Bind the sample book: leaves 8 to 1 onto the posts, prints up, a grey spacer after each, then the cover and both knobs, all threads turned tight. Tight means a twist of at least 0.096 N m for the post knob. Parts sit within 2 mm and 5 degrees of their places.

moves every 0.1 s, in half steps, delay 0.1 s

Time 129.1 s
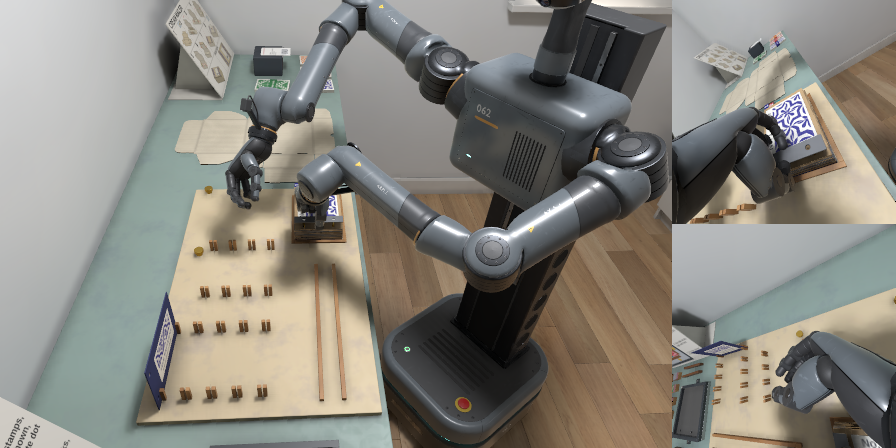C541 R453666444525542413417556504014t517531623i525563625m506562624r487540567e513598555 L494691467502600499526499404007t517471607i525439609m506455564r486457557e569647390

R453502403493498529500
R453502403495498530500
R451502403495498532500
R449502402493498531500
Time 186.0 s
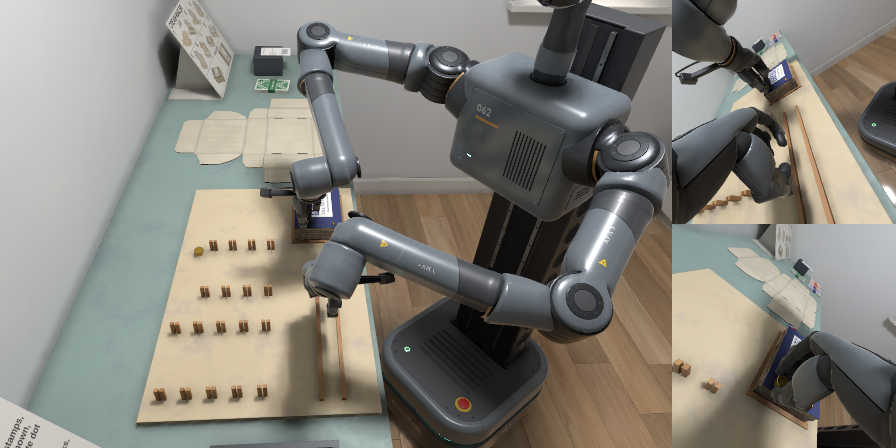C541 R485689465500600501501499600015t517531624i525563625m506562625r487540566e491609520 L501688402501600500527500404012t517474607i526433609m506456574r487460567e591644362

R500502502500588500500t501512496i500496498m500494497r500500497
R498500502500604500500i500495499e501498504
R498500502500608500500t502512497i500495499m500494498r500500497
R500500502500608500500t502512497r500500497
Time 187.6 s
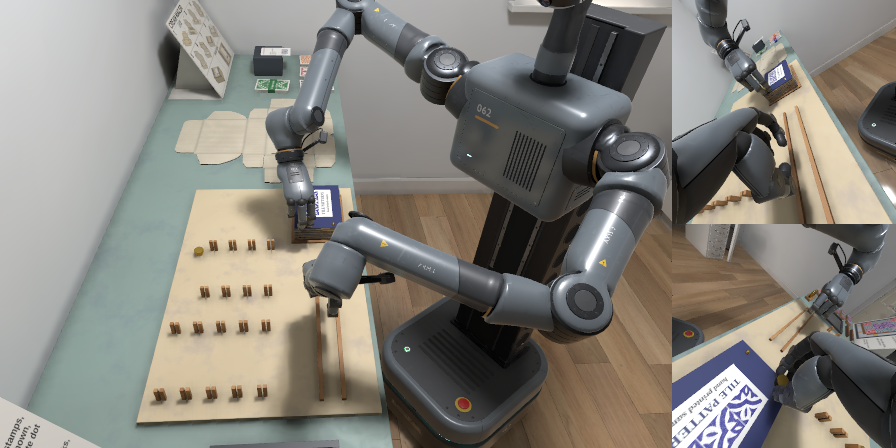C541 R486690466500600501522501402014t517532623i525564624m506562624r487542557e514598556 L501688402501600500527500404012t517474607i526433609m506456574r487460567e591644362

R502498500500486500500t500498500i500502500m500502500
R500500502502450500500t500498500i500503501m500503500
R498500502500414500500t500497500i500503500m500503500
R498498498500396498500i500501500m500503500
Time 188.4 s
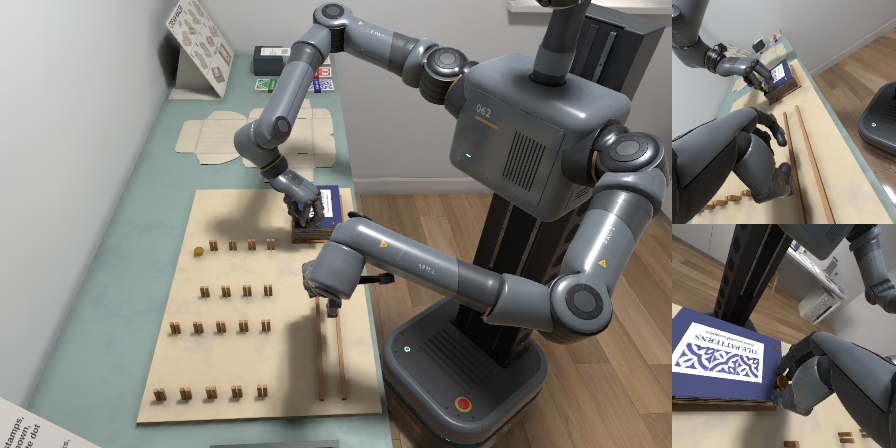C541 R486689465500600500598500483023t516527623i525567624m506568625r487541560e498606536 L501688402501600500527500404012t517474607i526433609m506456574r487460567e591644362

R498500498502392500500r500500506e469518430
R498500498502392502500t500499501i500501501
R498500498502392502500
R500500498502392502500t500499500r500500501e489504458
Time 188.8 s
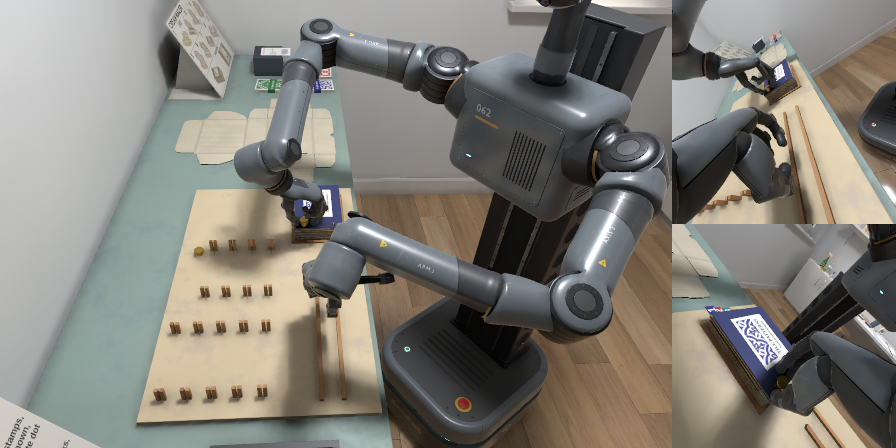C541 R485689465501600501580499560025t516526624i525568625m506568625r487541566e492609524 L501688402501600500527500404012t517474607i526433609m506456574r487460567e591644362

R500500498502392502500
R500500498502392502500
R500500498500398502500t501503500i500496500m500497500e499496494
R502502500500426502500t501505500i499494500m500495500
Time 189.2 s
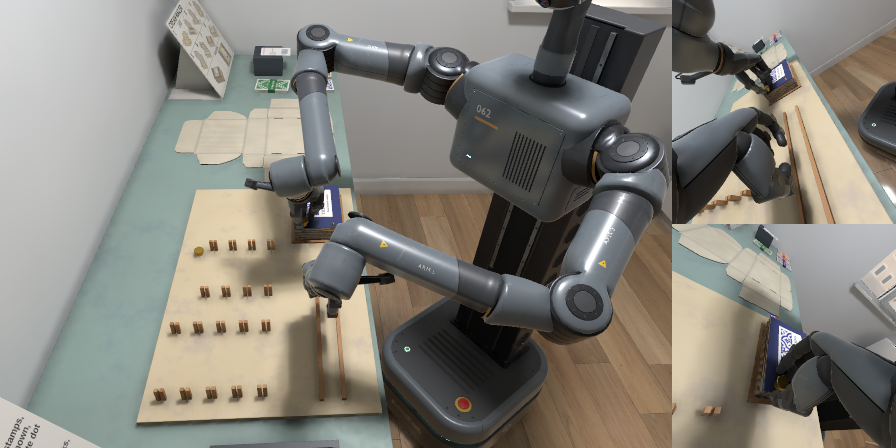C541 R485689465501600501513499599024t516526624i525567625m506567625r487540566e491609520 L501688402501600500527500404012t517474607i526433609m506456574r487460567e591644362

R502500500500462502500i499494500m500495500
R500500498500492502500t500504500m500495500
R498500500500514502500t500503499i500497499m500499499
R498500500500552500500t500506498i500496498m500498498r500500498
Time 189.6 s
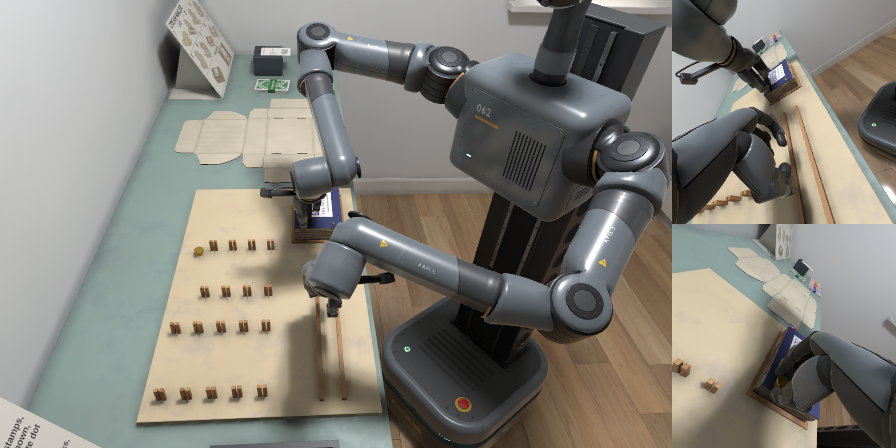C541 R485689465499600501506499600015t517530623i525562625m506562624r487540566e491609520 L501688402501600500527500404012t517474607i526433609m506456574r487460567e591644362

R498500500500588500500t501506498i500496498r500500497
R500500500500604500500t502508498i500496499m500498499e501498504
R500500502500608500500t502509498i500494499m500496499r500500497
R500500502500608500500t502510497i499493498r500500497
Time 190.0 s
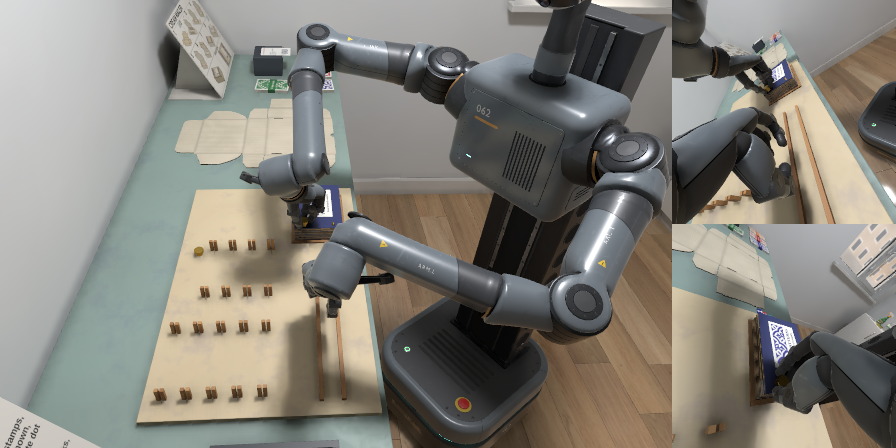C541 R485689465500600501567499574013t517532623i525562625m506562624r487540563e492609521 L501689402501600500527500404012t517474607i526433609m506456574r487460567e591644362

R502500502500608500500t502511496i499492497m500495498
R502500502498608500500t502510497r500500497e519486556
R500500502498606500500i499494498m500497499
R500500502500606500500t502511497r500501497
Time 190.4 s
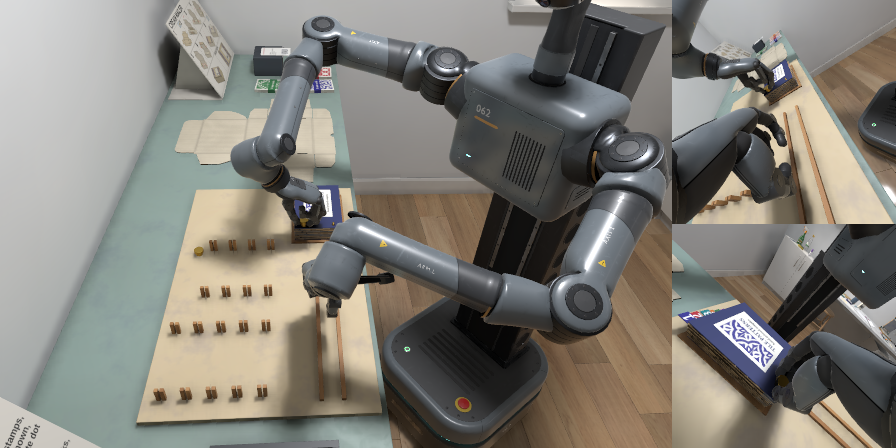C541 R485690465500600501600500502012t517532623i525561624m506561623r487540559e496607532 L501688402501600500527500404012t517474607i526433609m506456574r487460567e591644362

R502500502500608500500
R502500502498606500500
R502500502498606502500i499493498m500496499r500501499
R502502502500608502500
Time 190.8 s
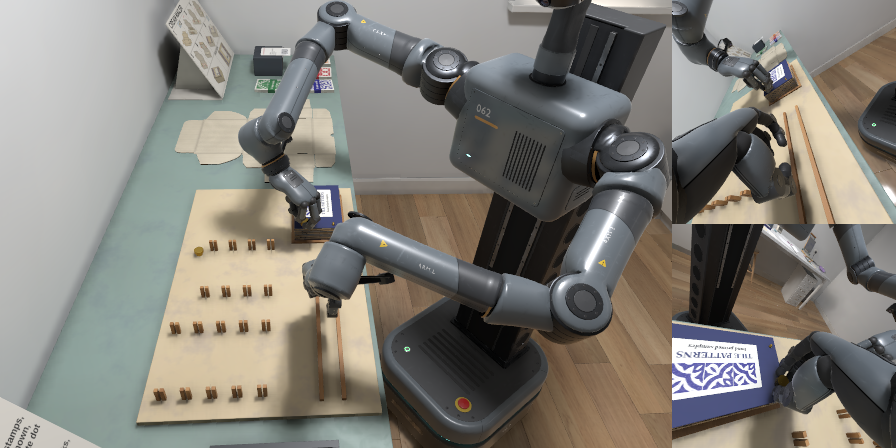C541 R486690465500600502562501421012t517532623i525562625m506561624r487542557e505602548 L501688402501600500527500404012t517474607i526433609m506456574r487460567e591644362

R502502502500604502500t501509498i500494499m500497499
R502500502498574502500t500503499i500498499m500499499
R500500500496536501500t500499500i500500499m500501500r500499501
R500502500498514500500t500498500i500501500m500501500
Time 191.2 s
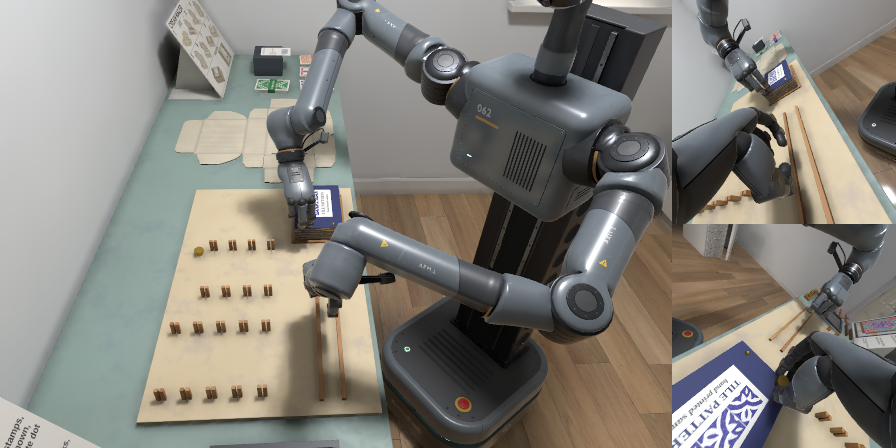C541 R486690465500600500520500402015t517531623i525563624m506562624r487542557e514598556 L501688402501600500527500404012t517474607i526433609m506456574r487460567e591644362

Rt500498500i500502500m500502500
Rt500498500i500502500m500502500
Rt500498500i500502500m500502500
Rm500502500
R500500500500496500500t500499500i500502500m500502500r500499503
